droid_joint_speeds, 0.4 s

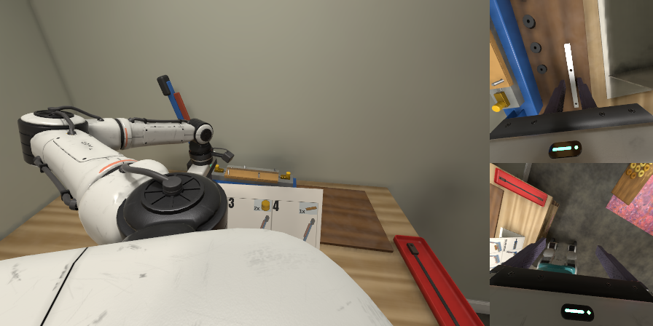R joints 126 15 -84 69 -60 115 -118, 434 -72 460, 0 0 -100, 0 -100 0, 128. L joints 87 137 -104 101 89 -74 124, 62 651 68, 0 0 -100, -35 -94 0, 30. Torso joints 398. Base. Head 80 32. Camera 86 88 569, 15 83 -53, 98 -18 0

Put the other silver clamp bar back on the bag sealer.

[0.00, 0.01, 0.00, 0.01, 0.00, 0.00, 0.00, 0.00, 0.01, 0.02, -0.07, 0.00, -0.02, 0.06, -0.01, 0.77, 0.000, 0.000, 0.000, 0.000, 0.00, 0.00]
